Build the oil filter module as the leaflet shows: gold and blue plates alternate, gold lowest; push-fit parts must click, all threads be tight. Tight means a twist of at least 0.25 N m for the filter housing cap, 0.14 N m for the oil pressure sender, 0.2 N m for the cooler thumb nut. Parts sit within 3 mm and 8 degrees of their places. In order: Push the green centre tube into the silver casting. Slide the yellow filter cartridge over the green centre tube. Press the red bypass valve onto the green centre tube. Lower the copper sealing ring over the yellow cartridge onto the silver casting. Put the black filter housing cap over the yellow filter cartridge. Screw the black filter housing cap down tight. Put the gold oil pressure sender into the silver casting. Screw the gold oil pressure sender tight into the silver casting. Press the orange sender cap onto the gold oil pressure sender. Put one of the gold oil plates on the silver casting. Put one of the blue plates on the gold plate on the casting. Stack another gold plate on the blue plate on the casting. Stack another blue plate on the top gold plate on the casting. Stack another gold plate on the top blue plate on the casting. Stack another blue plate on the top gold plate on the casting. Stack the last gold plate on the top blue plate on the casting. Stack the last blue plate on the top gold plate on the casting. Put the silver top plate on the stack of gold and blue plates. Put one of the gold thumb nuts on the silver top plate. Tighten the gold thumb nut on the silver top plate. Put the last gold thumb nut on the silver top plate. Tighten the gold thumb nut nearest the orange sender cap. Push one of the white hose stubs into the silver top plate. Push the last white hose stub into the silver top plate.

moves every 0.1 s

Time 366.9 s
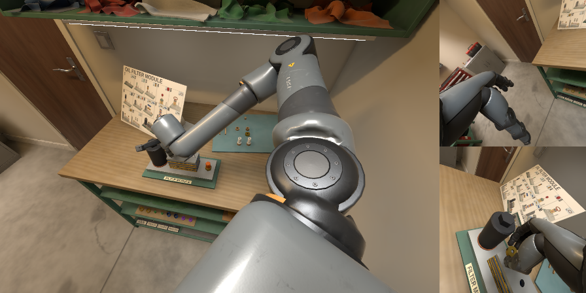C548 R452624358500600500460500592024t517526623i525566624m506567625r487540559e544538349 L365591263501600500574499433096t517513622i529394623m506393625r482393621e404595175 E452548

Rt500499501i500502500r500500505 L499500500
Rt500499501m500499500r500500505
Rt500504500i500496500m500495500
R500500500500502500500t500505500i500496500
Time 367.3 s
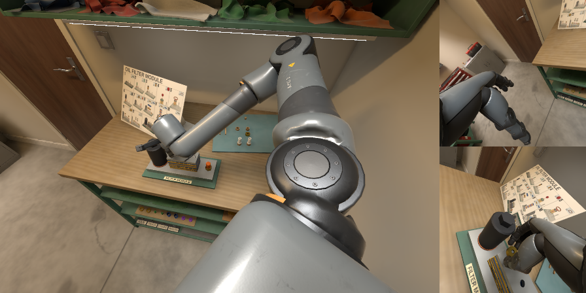C548 R452624358500600500460500592025t517525624i525567624m506567625r487540565e544538349 L365591263501600500574499433096t517513622i529394623m506393625r482393621e404595175 E452548

R499500500500503500500t500505500i500496500m500496500
R499500500500503500500t501506499m500497499
R500500501500516500500t502518494i499493498m500491496r500501498
R500500501500537500500t504529489i499488496m500486493r500500497e469505505
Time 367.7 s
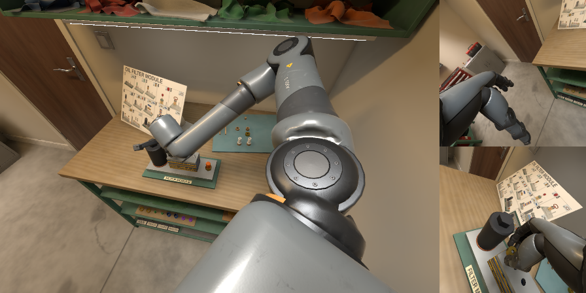C548 R452624358500600500471500596018t517529624i525563624m506563625r487540566e541539349 L365591263501600500574499433096t517513622i529394623m506393625r482393621e404595176 E452548

R500500501500551500500i499488495m500486493r500500497
R500500502500555499500i499487496m500486494r500500497e455509502
R500500501500555499500t503525490i499488496r500500497
R500499501500554499500t503525491i499489497m500487495r500500497
